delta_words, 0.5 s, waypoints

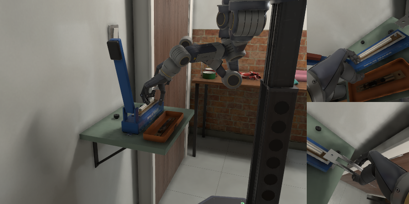R 52 342 1379, 0 100 0, -93 0 37, 32, tips 15 22 124, 24 70 125, 6 70 125, -10 43 56, -22 42 51. L 0 359 1086, 0 100 0, 95 0 -30, 39, tips 15 -20 125, 23 -74 125, 7 -73 125, -10 -40 63, -22 -39 59. Base. Camera 477, 0 31 95, 100 1 0

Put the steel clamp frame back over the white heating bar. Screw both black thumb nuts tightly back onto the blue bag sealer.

R left 53 down 10 near 117 close 15t502523494i499490498m500487495r500500499l501499501 L right 6 down 1 near 81 cw 10t500500500i500500500m500500500r500500503l500500501 B500500500
